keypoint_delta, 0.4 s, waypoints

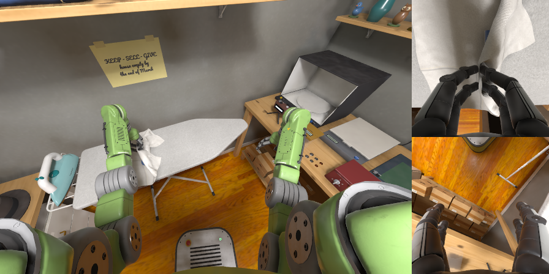R 357 631 399, 0 100 0, -82 0 57, 126, tips 18 -74 147, 18 74 147, -18 74 147, -18 -74 147. L -392 649 444, 0 100 0, 94 0 34, 0, tips 18 4 147, 18 -10 148, -18 -8 148, -18 7 147. Base. Camera 1618, 0 78 62, 100 0 0

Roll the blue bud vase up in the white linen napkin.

R500500500 L453518484499501499499500499t500467476i500546464m500546464r500456465 B500500500
